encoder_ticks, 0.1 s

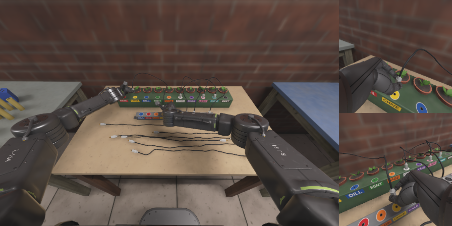R joints 69 13 -96 80 9 -63 153, 649 41 903, 51 56 -65, 75 -66 2, 2, tips 12 30 104, 13 51 105, 5 37 53, -9 36 47, -18 35 43. L joints 72 36 -87 59 30 -22 122, 767 245 939, 54 -57 -62, -74 -67 -4, 2, tips 13 -29 104, 13 -49 105, 6 -38 53, -8 -36 47, -18 -35 43. Torso joints 738. Base. Camera 135 1 1408, 68 0 -73, 1 -100 0
2835,2201,957,2957,2148,1330,3784,2,12,30,104,13,51,105,5,37,53,-9,36,47,-18,35,43,2862,2463,1054,2717,2384,1792,3433,2,13,-29,104,13,-49,105,6,-38,53,-8,-36,47,-18,-35,43,738,0,0,2048

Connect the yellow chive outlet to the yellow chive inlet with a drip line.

2781,2189,979,2915,2095,1356,3783,0,13,42,100,15,40,102,5,37,53,-9,36,47,-18,35,43,2830,2445,1073,2685,2340,1813,3455,0,13,-38,101,15,-39,102,6,-38,52,-9,-35,47,-18,-35,42,738,0,0,2048
